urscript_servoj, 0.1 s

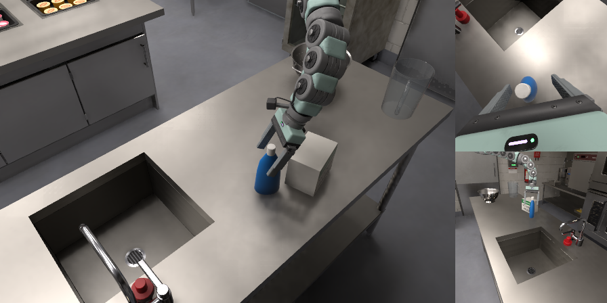R joints -17 27 -18 -3 -31 -23 90, 680 381 1052, 37 -20 -91, -44 -90 2, 100. Torso joints 524. Base. Camera 1213 884 1822, -43 -55 -72, -79 61 0
servoj([-0.2996, 0.4768, -0.3216, -0.0552, -0.5464, -0.4084, 1.5744])
rq_move(24)
set_torso([0.524])
set_base([0.000, 0.000, 0.0000])

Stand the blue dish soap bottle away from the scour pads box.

servoj([-0.3436, 0.4531, -0.2873, -0.0388, -0.5824, -0.4022, 1.5573])
set_base([0.000, 0.000, 0.0001])
